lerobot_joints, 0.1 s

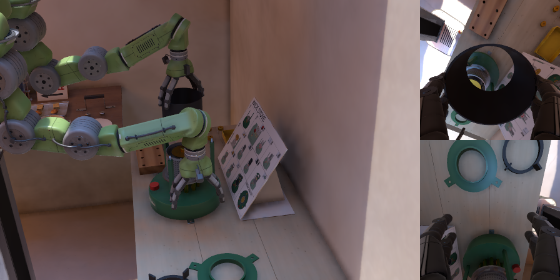R joints 9 6 62 35 133 130 -58, 570 -272 188, 0 0 -100, -100 -4 0, 126, tips 19 -72 147, 18 71 147, -18 71 147, -18 -71 147. L joints -10 17 76 26 104 165 -35, 577 113 346, 0 0 -100, 86 50 1, 126, tips 18 77 144, 18 -76 145, -18 -76 145, -18 77 144. Torso joints 815. Base. Camera 433 -1443 1034, 13 87 -48, 99 -17 -2
{"right_j1.pos": 8.6, "right_j2.pos": 6.1, "right_j3.pos": 62.2, "right_j4.pos": 35.3, "right_j5.pos": 133.0, "right_j6.pos": 130.1, "right_j7.pos": -57.9, "right_grip.pos": 100, "right_thumb_x.pos": 18.6, "right_thumb_y.pos": -72.0, "right_thumb_z.pos": 146.7, "right_index_x.pos": 18.4, "right_index_y.pos": 71.3, "right_index_z.pos": 146.9, "right_middle_x.pos": -18.4, "right_middle_y.pos": 71.4, "right_middle_z.pos": 146.5, "right_ring_x.pos": -18.4, "right_ring_y.pos": -71.1, "right_ring_z.pos": 147.1, "left_j1.pos": -9.7, "left_j2.pos": 16.6, "left_j3.pos": 76.2, "left_j4.pos": 26.0, "left_j5.pos": 104.4, "left_j6.pos": 165.1, "left_j7.pos": -35.4, "left_grip.pos": 100, "left_thumb_x.pos": 18.2, "left_thumb_y.pos": 76.9, "left_thumb_z.pos": 143.9, "left_index_x.pos": 18.4, "left_index_y.pos": -75.7, "left_index_z.pos": 145.0, "left_middle_x.pos": -18.4, "left_middle_y.pos": -75.9, "left_middle_z.pos": 144.9, "left_ring_x.pos": -18.4, "left_ring_y.pos": 76.8, "left_ring_z.pos": 144.4, "t1.pos": 814.8, "forward.pos": 0.0, "left.pos": 0.0, "turn_left.pos": 0.0}

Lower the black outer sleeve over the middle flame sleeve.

{"right_j1.pos": 8.7, "right_j2.pos": 6.1, "right_j3.pos": 62.2, "right_j4.pos": 35.3, "right_j5.pos": 133.1, "right_j6.pos": 130.0, "right_j7.pos": -57.9, "right_grip.pos": 100, "right_thumb_x.pos": 18.6, "right_thumb_y.pos": -72.0, "right_thumb_z.pos": 147.2, "right_index_x.pos": 18.4, "right_index_y.pos": 71.5, "right_index_z.pos": 147.4, "right_middle_x.pos": -18.4, "right_middle_y.pos": 71.5, "right_middle_z.pos": 146.4, "right_ring_x.pos": -18.4, "right_ring_y.pos": -70.9, "right_ring_z.pos": 147.5, "left_j1.pos": -15.9, "left_j2.pos": 18.7, "left_j3.pos": 75.4, "left_j4.pos": 24.5, "left_j5.pos": 104.5, "left_j6.pos": 165.3, "left_j7.pos": -29.4, "left_grip.pos": 97, "left_thumb_x.pos": 17.3, "left_thumb_y.pos": 69.0, "left_thumb_z.pos": 147.0, "left_index_x.pos": 19.4, "left_index_y.pos": -60.4, "left_index_z.pos": 150.2, "left_middle_x.pos": -17.4, "left_middle_y.pos": -62.9, "left_middle_z.pos": 148.9, "left_ring_x.pos": -17.4, "left_ring_y.pos": 58.9, "left_ring_z.pos": 150.4, "t1.pos": 814.8, "forward.pos": 0.0, "left.pos": 0.0, "turn_left.pos": 0.0}
